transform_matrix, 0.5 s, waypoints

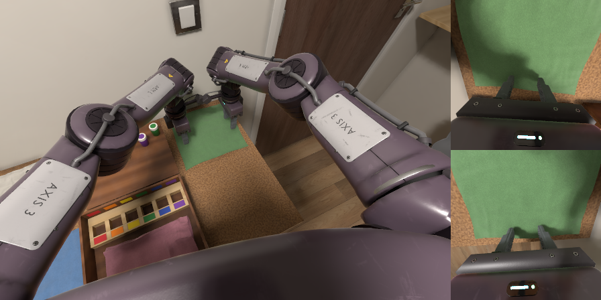R 648 -159 28, 0 0 -100, 98 21 0, 50. L 618 30 28, -1 0 -100, -98 -21 1, 50. Base. Camera 126 -17 653, 53 -12 -84, -23 -97 0
right matrix: -0.209 0.978 -0.003 0.648 0.978 0.209 0.000 -0.159 0.001 -0.003 -1.000 0.028; gripper: 0.050
left matrix: 0.206 -0.978 -0.005 0.618 -0.978 -0.206 0.000 0.030 -0.001 0.005 -1.000 0.028; gripper: 0.050
base: 0.000 0.000 0.000

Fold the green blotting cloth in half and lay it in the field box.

right matrix: -0.209 0.978 -0.005 0.649 0.978 0.209 0.004 -0.158 0.005 -0.004 -1.000 0.011
left matrix: 0.208 -0.978 -0.005 0.613 -0.978 -0.208 -0.002 0.033 0.001 0.005 -1.000 0.011
